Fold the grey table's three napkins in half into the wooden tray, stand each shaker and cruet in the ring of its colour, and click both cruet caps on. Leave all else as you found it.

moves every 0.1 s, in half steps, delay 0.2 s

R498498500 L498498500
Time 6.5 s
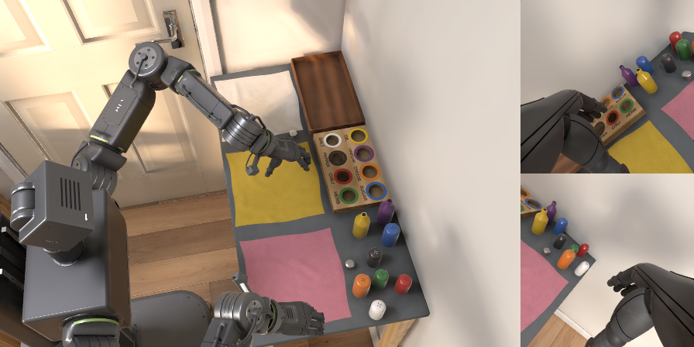C559 R504768319500600500598500518081t513490603i518589604m503590605r489590602l476588586e450721245 L502778416500600500402500482081t513510603i518411604m503410605r489410602l476412586e423731464

hold
Li501500500r500509501l500502501
Lm501500500r500536496l502520506
Li502500500m502500500r502554473l505545497
Lr502545457l506552474
Lr502522461l504534460
Lr501504479l502512467
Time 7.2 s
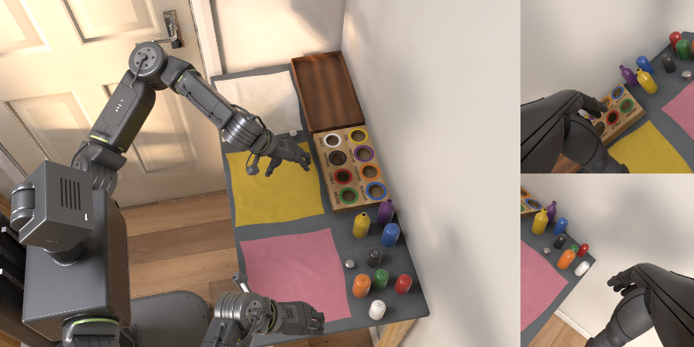C559 R504768319500600500598500518081t513490603i518589604m503590605r489590602l476588586e450721245 L502778416500600500402500482081t513510603i519411604m504410605r489445597l478433591e423731464

Ll500501487
Ll501500498
Lr500499497l500499498
Ri501500500r500491501l500498501 Lr500500498l501500498
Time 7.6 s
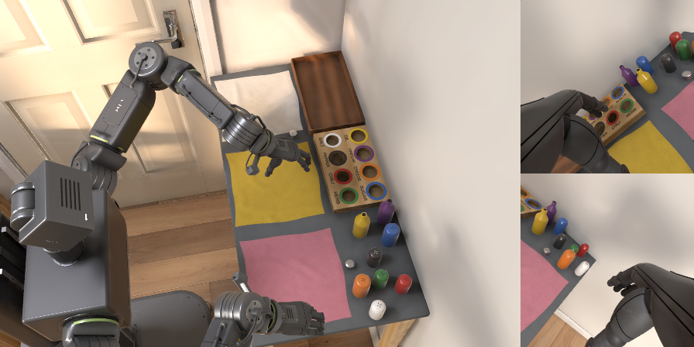C559 R504768319500600500598500518081t513490603i518589604m503590605r489590602l476588586e450721245 L502777416500600500402500482081t513511603i520411604m505410605r492467559l482468552e423731464

Rm501500500r500464495l502480506
Ri502500500m502500500r502446473l505455497 Lr500500499l500500499
Rr502455456l506448474
Rr502478462l504466460
Rl502488467
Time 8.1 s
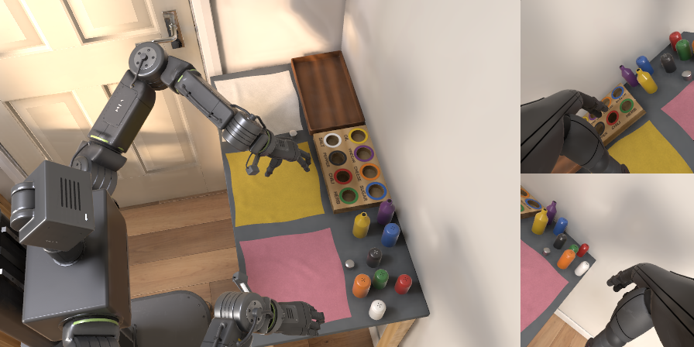C559 R504768319500600500598500518081t513490603i519589604m504590605r489555597l478567591e450721245 L502777416500600500402500482081t513511603i520411604m505410605r492467556l483468551e423731464

Rl500499487
Ri500499500r500501495l500501495 Li500501500
R499510508t500506501i500491501m500494500r500501496 L497506488t500494501i500509501m500506500
R502524524t500511501i500486501m500488500 L494514471t500489501i500514501m500512500
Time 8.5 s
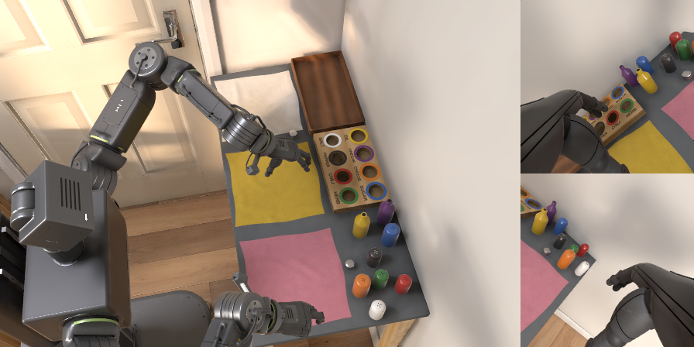C559 R504768319500600500598500518081t513489603i520589604m505590605r491533559l482532552e450721245 L502777416500600500402500482081t513511603i520411604m505410605r492466556l482467550e423731464

R505550542t500512501i500486501m500488500 L494532447500502500500t500489501i500514501m500512500
R509574561500502500500t500513500i500490500m500488500 L492548425t500488500i500510500m500512500
R510592571t500505500i500496500m500495500 L493564415t500495500i500504500m500505500
R510602571t500506500i500498500m500495500e568508578 L491574413500502500500t500494500i500503500m500505500e559510459
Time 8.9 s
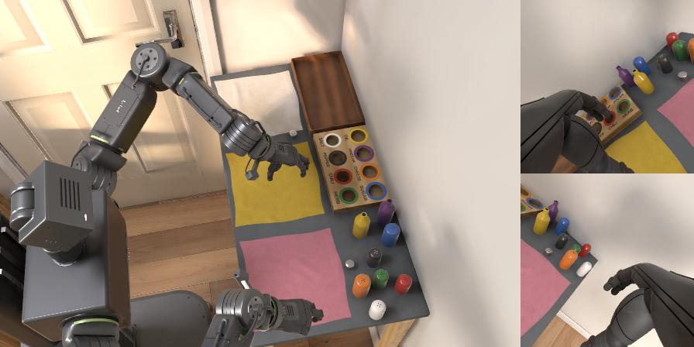C559 R504771322500600500598500518066t513499605i520576606m505580605r491534555l482533550e452720248 L502779413500600500402500482066t513501605i520424605m505421605r492466556l482467550e425731462

R509606565502502498500t500505500i500499500m500499500e566518575 L490582421t500495500m500502500e557516460
R508608557t500511500i500496500m500496500r500500499l501500499e563528571 L491586431500504498500t500488500i500505500m500505500r500500498l500500499e553524462
R504610546502502498500t500502500i500499500m500499500r501500500l501500500e559540565 L492590445t500498500i500501500m500501500r500499500l500499500e549536466
R503612536500502500500t500498500m500498500r500500501 L493594455t500501500i500499500m500501500l500500501e544542473
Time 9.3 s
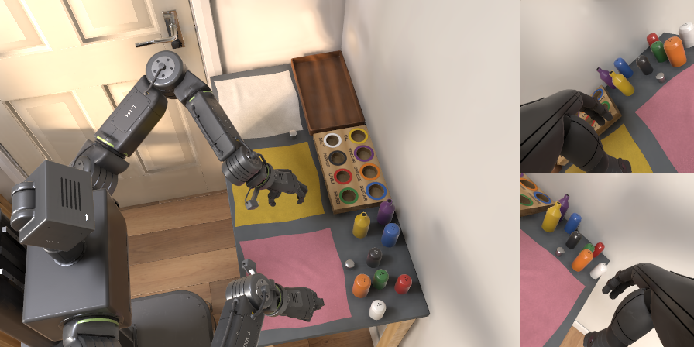C559 R507787333500600500599500517053t513507605i520571606m505573605r491534555l482533550e462721259 L501791399500600500401500483053t513494605i520429606m505427605r492466556l482467550e434733456

R502614526500502500500r500500501l500500501e551574540 L494600469498502500500r500500501l500500501e538550477
R501616516e544586524 L496604480
R499604508502502498500 L497596490
R498586502 L496580496500502500500
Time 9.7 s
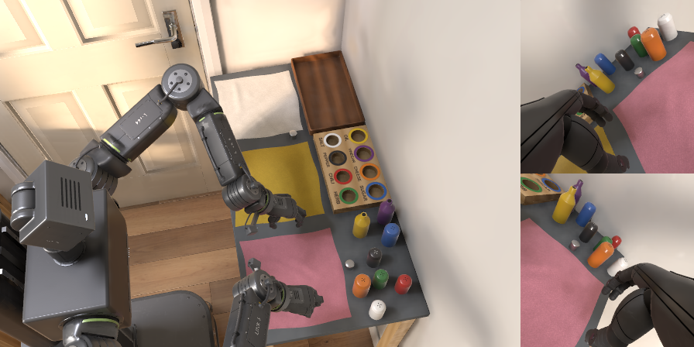C559 R508805340500600499599500515049t513509605i520570606m505571605r492534556l483533550e471728269 L501806392500600500401500484049t513491605i520430606m505429605r492466556l482467550e442739451

R496558500 L496556498
L496530500
hold
R498502500
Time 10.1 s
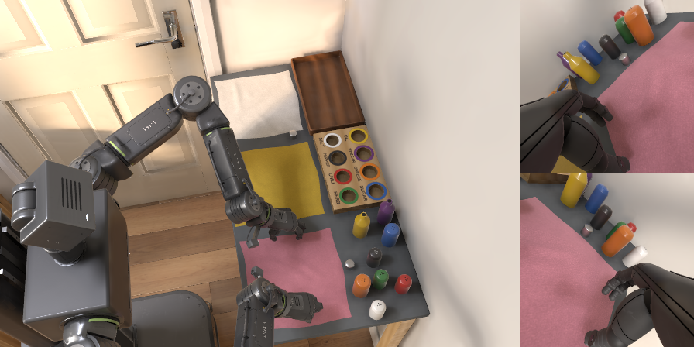C559 R508820341500600500599500514050t513508605i520570606m505571605r492534556l482533550e476740271 L500820390500600500401500485050t513492605i520429606m505429605r492466556l482467550e445747450

hold
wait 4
R496496500
hold
L498498500
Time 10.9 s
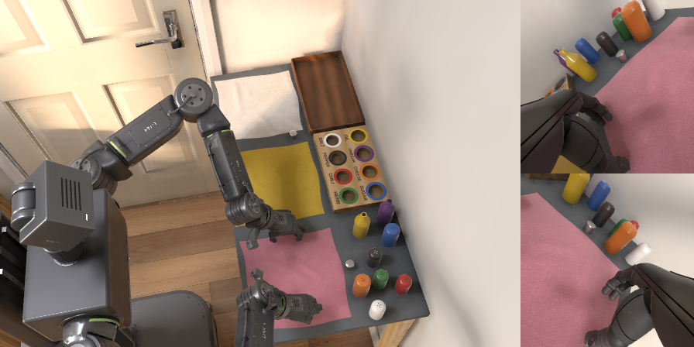C559 R508822341500600500599500515050t513508605i520570606m505571605r492534556l482533550e476741271 L500822390500600500401500486050t513492605i520429606m505429605r492466556l482467550e445748450

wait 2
R500502500 L498500500
R500506500 L498504498
R500510498 L498510498
R500512498498500500500 L498512498
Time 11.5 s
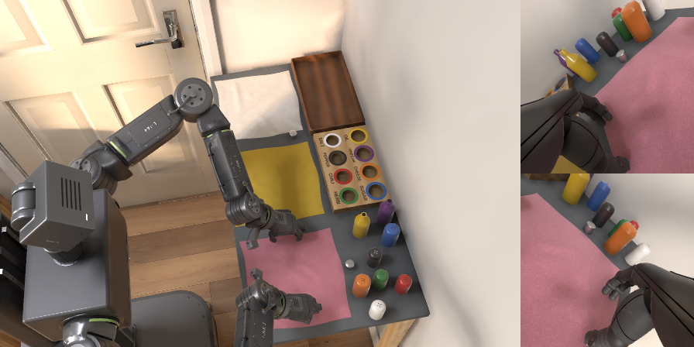C559 R508821341500600500599500514050t513508605i520570606m505571605r492534556l482533550e476741271 L500822390500600500401500486050t513492605i520429606m505429605r492466556l482467550e445748450

R500512498 L500512498500498500500
R498510500e504516502 L500508498
R498506500e502516496
Re500510494 L498502500
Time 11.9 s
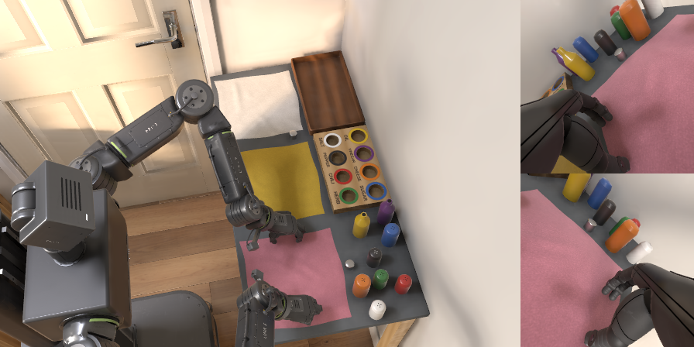C559 R508823341500600500599500515050t513508605i520570606m505571605r492534556l482533550e477742271 L500823390500600500401500485050t513492605i520429606m505429605r492466556l482467550e446749449

hold
hold
hold
hold
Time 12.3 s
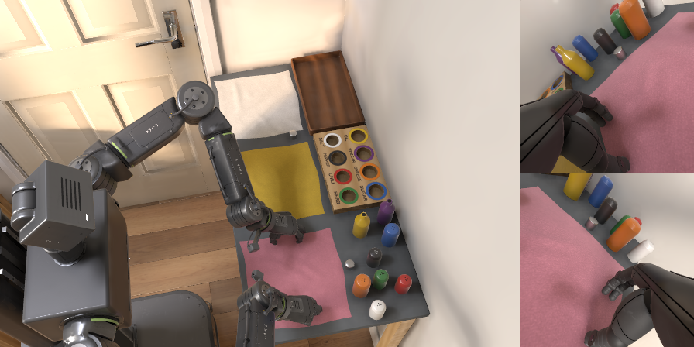C559 R508824341500600500599500515050t513508605i520570606m505571605r492534556l482533550e477744271 L500824390500600500401500485050t513492605i520429606m505429605r492466556l482467550e446749449

R498500500 L498500500
R498502500 L498502498
R498504500 L498504500
R498504500 L498504500
R498506500 L498504500
L498504500
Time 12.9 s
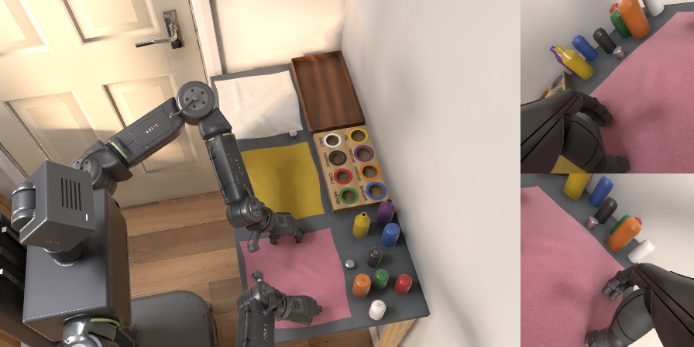C559 R508825341500600499599500515050t513508605i520570606m505571605r492534556l482533550e477744271 L500825390500600500401500485050t513492605i520429606m505429605r492466556l482467550e446750449

R498506500 L498506500
hold
R498506500 L498506500
hold
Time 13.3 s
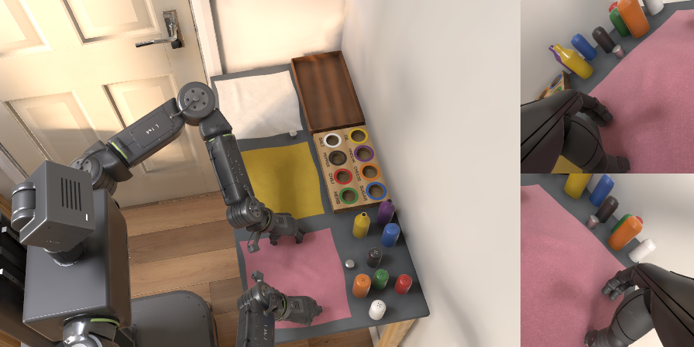C559 R508825341500600499599500515050t513508605i520570606m505571605r492534556l482533550e477745271 L500825390500600500401500485050t513492605i520429606m505429605r492466556l482467550e446750449

R498504500i500501500
hold
hold
Rt500505500i500496500m500495500 L498504500t500495500i500504500m500505500
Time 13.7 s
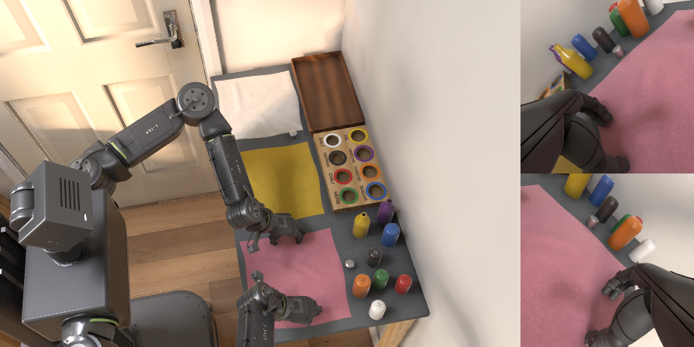C559 R508826341501600500599499514049t512508604i520570606m505570605r492534556l482533550e477745271 L500825390500600500401500485049t513491605i520430606m505430605r492466556l482467550e447751449

hold
Ri500495500 L498502500
Rm500495500 Lt500495500i500504500m500505500
Rt500505500i500495500m500495500 L498504500t500495500i500504500m500505500
R498502498t500501500m500495500 Li500505500m500505500
Rt501500500i500495500m500495500 Lt500496500m500505500
R498504500500500502500i500495500m500495500 L498502500i500505500m500505500
Ri500495500m500495500 Lt500495500i500505500m500505500
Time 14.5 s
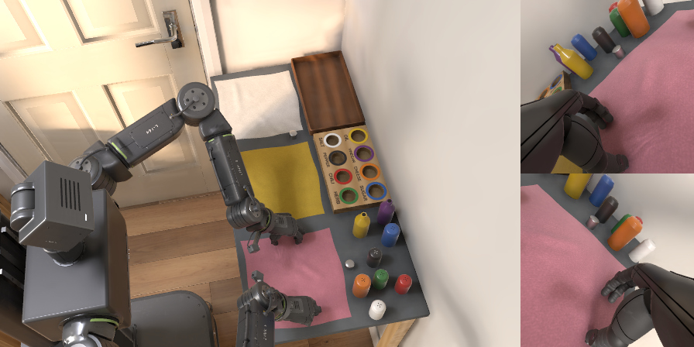C559 R508825341501600500599499515045t512509605i520567606m505566605r492534556l482533550e477745271 L501825390500600500401500485044t512489605i520432606m505434605r492466556l482467550e447750449

R496504500i500494500m500495500 Li500505500m500505500
Ri500494500m500495500 L496504500t500495500i500506500m500505500
Ri500494500m500499500 Lt500495500i500506500m500505500
Rt499500500i500493499 Lt500495500i500507500m500505500
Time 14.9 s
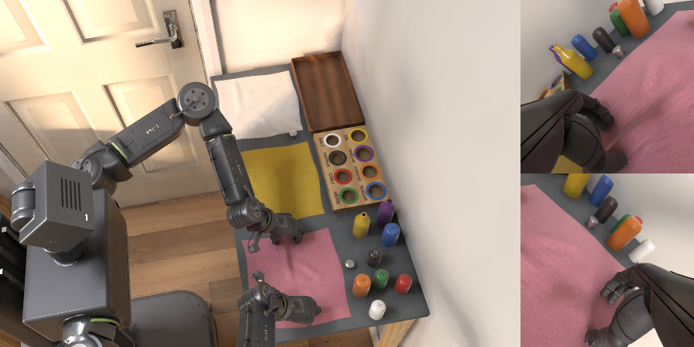C559 R509825341501600500599499514043t513509605i520565606m505564606r492534556l482533550e477745271 L501825390500600500401500485038t512486605i520434606m505438605r492466556l482467550e447750449

Rt500502500i500497499m500499499 L496502500t500494499i500507499m500506499
R496504500t500513499i499491498m500493498r500500498l500500499 Lt500494499m500506499
Rt502525495i498486497m500487496l500500498 L496504500t500494500i500503499m500506500
Rt502533491i498482496m499485495r500500497 Lm500504500
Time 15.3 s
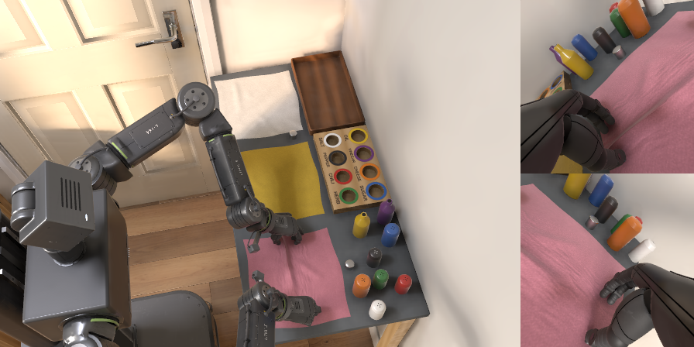C559 R508825341501600500599499514041t513510605i520564606m505563605r492534556l482533550e477745271 L501825390500600500401500485029t512482605i520437606m505443605r492466556l482467550e446750449

Rt503529491i499484496m499487496l501500498 Lt500497500m500504500
Rt502517493i499488497m500489497r500500498l501500498 Lt500495500m500505500
R498500500t501509497i499491498m500492499r500500498 Lt500495500m500505500
R498502500t501510496i499489497m500492498r500500498l500500498 Lm500505500
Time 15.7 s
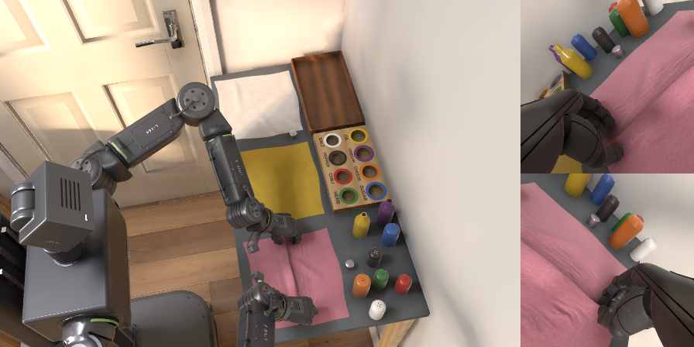C559 R508826341500600500599500514000t515538598i519548603m504547601r492534553l482533548e477745271 L500825390500600500401500485022t512478605i520439605m505448605r492466556l482467550e446751449

Rt501512495i499488496m499491497r500500498l500500498 Lt500493499m500505500
Rt501513494i498487496m499491497r500500498 Lt500492499m500505500
Rt501514493i497486495m500491497r500500498l500500498 Lt500497499m500505500
R498506498t501515493r500500498 Lm500506499
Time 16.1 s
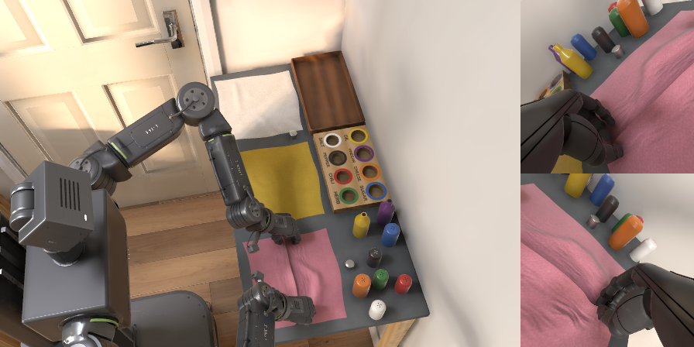C559 R508826341500600500599500514000t515538599i520547604m504542601r492533551l482533546e477745271 L500825390500600500401500485018t512477605i520439605m505453606r492466556l482467550e446750449

R498506498t501516492i497485494m500493497r500501498l500501498 Lt500498499m500502499
Rt500517492i496485494m498491496 Lt501487496i499506499m499505497r500500499l500500499
R496504500t500518491i496484494 Lt503477491i499511497m499509494r500500497l501500498
Ri496484493m498491495r499501499l500501499 Lt504471486i498516496m498513492
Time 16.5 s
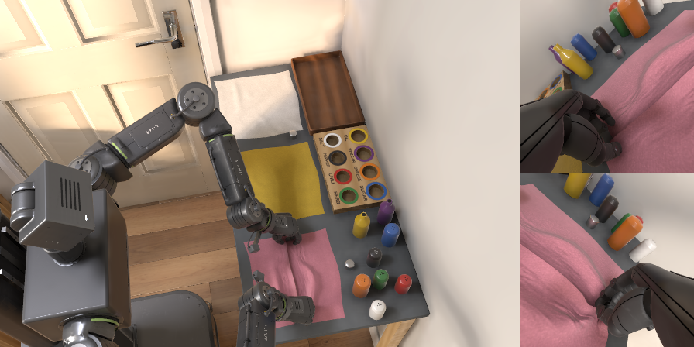C559 R508826341500600500599500514000t517538600i520546605m506540602r492534548l482534544e477745271 L501825390500600500401500485012t512473604i520439605m506457605r492466556l482467550e447750449

R496504498t501519490i497483492m498491495 Lt503476488l501500498
Rt501520490i497482492m499492496 Lr500500498l501500498
Rm500497499r500501499 L498502500i499509497r500500498
Rt499521489i494482493m500498500 Lt500481489m498512493r500500498l500500498
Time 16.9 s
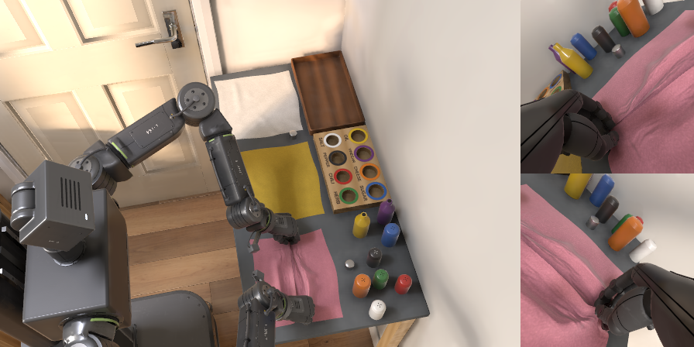C559 R508825341500600500599500514000t517538601i522545605m504532598r491535547l482535543e477745271 L500826390500600500401500485000t517461601i519447604m506460603r492466553l483467548e447751449

Ri494482492r500501500 Lt499483491i499510497m499508496r500500498l500500498
Rt500521488i494481492m500498500 L500504500i499511497r500500498
Rt501517490 Lr500500498l500500498
R498502498t503514492 Lt499484490i499512496m500501500r500499498
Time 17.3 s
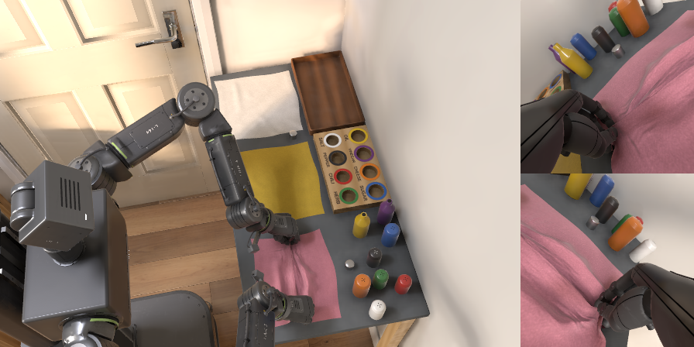C559 R508825341500600500599500514000t515544599i520545606m504530598r491536547l482535542e477745271 L500826390500600500401500485000t518457600i519446604m504470598r492466550l482467546e447751449

R498502500m499497498 Ll500499499
R498504500 Ll500499499
Rt503514492 L500502500r499499499
Ri494485493 Ll500499499
hold
Rt503515491 L498504500r500499499
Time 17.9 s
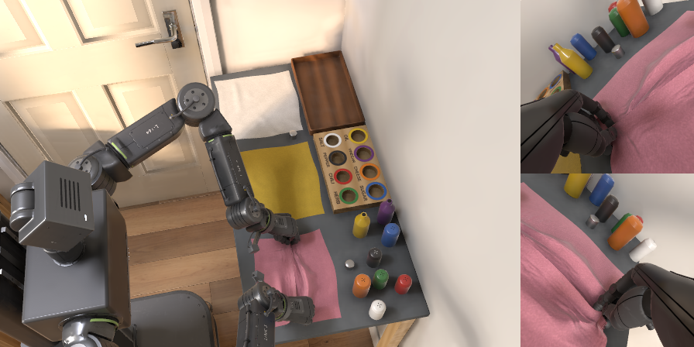C559 R508826341500600500599500514000t513546599i520540605m504529599r491536547l482535542e477745271 L500826390500600500401500485000t517456600i518446604m504472598r491465548l482466543e447751449

Rm500497499
Lr500499499
hold
Rm499497498 L500502500
hold
hold
R496506498 L498504500
R496504498
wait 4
L500502500
hold
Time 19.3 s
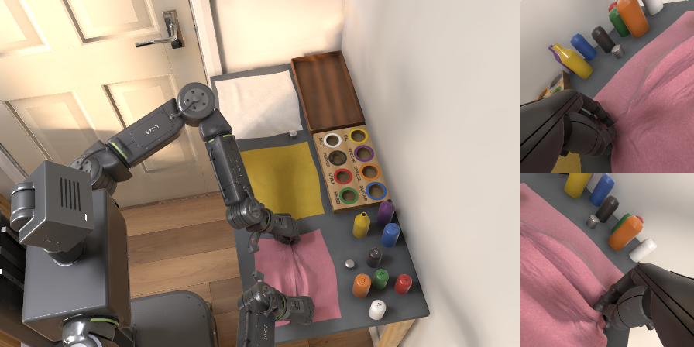C559 R508826341500600500599500514000t513546599i520540605m504529599r491536547l482535542e477746271 L500826390500600500401500485000t517456600i518445604m504472598r491464547l482465543e447751449

hold
L498504500
hold
hold
R498504500
L500502500
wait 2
R496494498 L498494502
R496484498 L498482502
R498466498 L498464502t500485491
R498450498 L498450502i499514496
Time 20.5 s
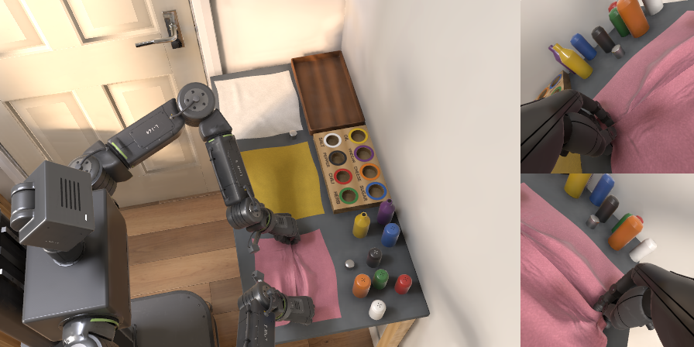C559 R508826341500600500599500514000t513546599i520539605m504529599r491536547l482535542e477745271 L500826390500600500401500485000t516455599i519445604m504472598r491464547l482465543e447751449

R496442500 L498440502500502500500
R496440500e489462491 L498440502e490464505
R498440500e489462491 L498440500m500501500e490462503
R498456500e491470491 L498456500
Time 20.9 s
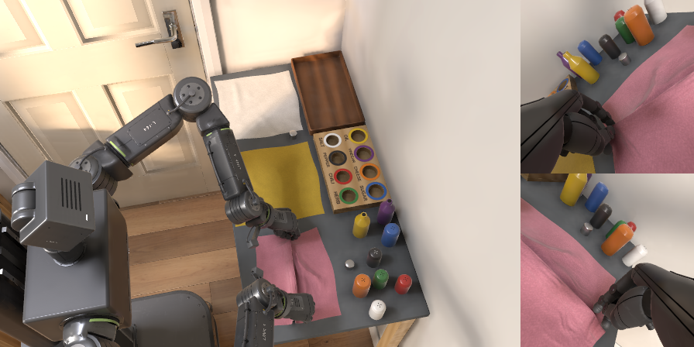C559 R508818340500600500599500514000t513546599i520539605m504529599r491536547l482535542e476742269 L500818390500600500401500485000t516454599i519444605m504472598r491464547l482465543e445747450

L498474500t501487492
Rt502509496i497491496m501503501l500500501
Rt502508496 Li499515495
Rt500501501i498496497m500507502r500501498l500501499
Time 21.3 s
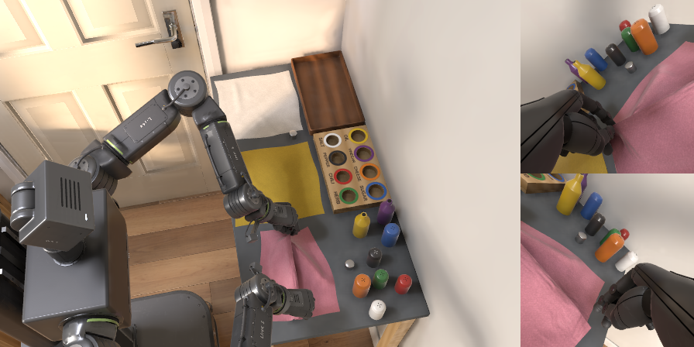C559 R508812340500600500599500515000t513546599i520539605m504529599r491536547l482535542e474737268 L500811390500600500401500486000t516453599i519444605m504472598r491464547l482465543e443742451

Rt500498502i497498498m500507503 Lt501487492m499501499
Rt500490505i499502499m500509504
Rr500500501l501499501
Rt499490504m500504501 Lt501487492
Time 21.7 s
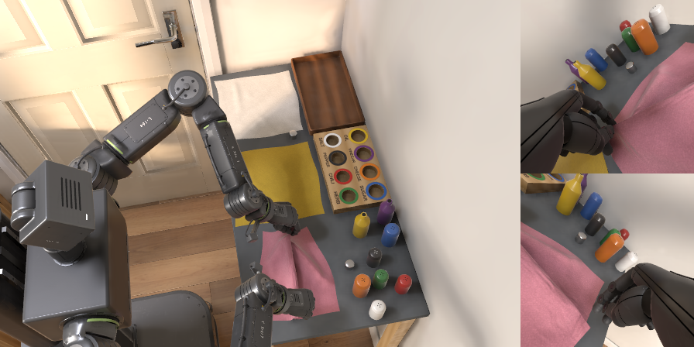C559 R508812341500600499599500514000t513547600i520539604m504534600r491537546l481536542e474737268 L500811390500600500401500486000t515452598i520444605m504472598r491464547l482465543e443742451

Rt498484505i502506502m499503500
Rt497469507i501523505m499497489r500499502l500500501
Rt498459506i498536504m499497474r500499504l501499502 Li497516495
Rt498454501i496538500m500503467r500498506l501499504
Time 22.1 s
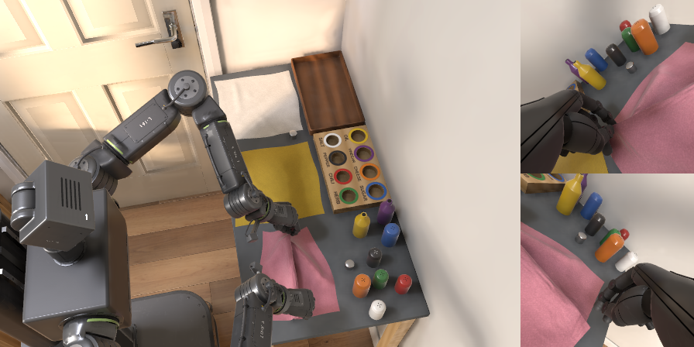C559 R508812341500600499599500514000t513544601i521542604m504534599r492536547l482535543e474737268 L500811390500600500401500486000t515452598i520444605m503472598r491464547l482465543e443742451

Rt499469497i493528496m500506474r500499503l501498506 Lm500502500
Rt500479496i495517496r500500502
Rt501489497i496508497m501502496r500500502l500499503 Lm500502499
Ri497503499
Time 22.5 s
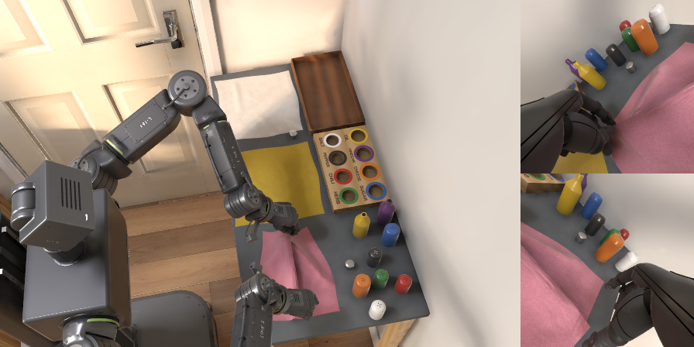C559 R508812341500600499599500514051t511497605i517584606m504536564r492534552l483533548e474737268 L500811390500600500401500486000t515452599i520444605m503472598r491464547l482465543e443742451

Rt501505501i498497501m501500500r500499503l500500501
R498502506t501512501i498492501
R495506512t501516501i499489501
R494514520t500513500i499489500
